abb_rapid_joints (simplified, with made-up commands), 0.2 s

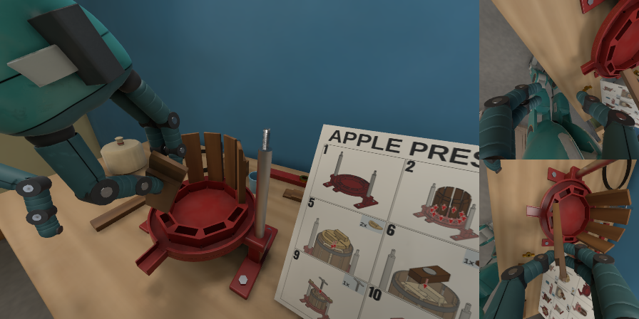R joints 117 12 -91 99 -93 87 -51, 357 89 244, 36 -21 -91, 87 -27 41, 7, tips 0 -12 145, 12 12 146, -12 12 147. L joints 38 83 -40 120 -75 70 -24, 323 257 170, -13 -43 -89, 49 -81 32, 53, tips 0 36 146, 12 -34 147, -12 -35 147. Torso joints 482. Base. Head 0 28. Camera 199 0 345, 88 0 -47, 0 -100 0
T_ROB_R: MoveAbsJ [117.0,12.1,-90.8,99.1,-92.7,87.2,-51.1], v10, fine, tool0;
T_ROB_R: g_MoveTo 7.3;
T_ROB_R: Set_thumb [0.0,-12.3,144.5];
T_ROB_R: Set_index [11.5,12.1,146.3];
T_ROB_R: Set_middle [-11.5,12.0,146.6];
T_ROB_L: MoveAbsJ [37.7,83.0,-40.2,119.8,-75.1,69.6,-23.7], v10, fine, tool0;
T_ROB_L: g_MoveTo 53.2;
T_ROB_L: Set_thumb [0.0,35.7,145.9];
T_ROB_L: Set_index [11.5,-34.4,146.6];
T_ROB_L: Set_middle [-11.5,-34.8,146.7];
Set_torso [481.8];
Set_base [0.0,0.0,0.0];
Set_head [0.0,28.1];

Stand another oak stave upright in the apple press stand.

T_ROB_R: MoveAbsJ [117.3,14.5,-93.9,100.5,-96.1,86.2,-72.4], v200, fine, tool0;
T_ROB_R: g_MoveTo 0.0;
T_ROB_R: Set_thumb [0.0,17.1,126.6];
T_ROB_R: Set_index [11.5,-11.7,134.6];
T_ROB_R: Set_middle [-11.5,-12.8,134.0];
T_ROB_L: MoveAbsJ [46.2,81.0,-46.7,128.7,-94.8,79.5,-5.2], v200, fine, tool0;
T_ROB_L: g_MoveTo 53.0;
T_ROB_L: Set_index [11.5,-33.8,146.9];
T_ROB_L: Set_middle [-11.5,-34.6,146.8];
Set_base [0.1,0.2,0.0];
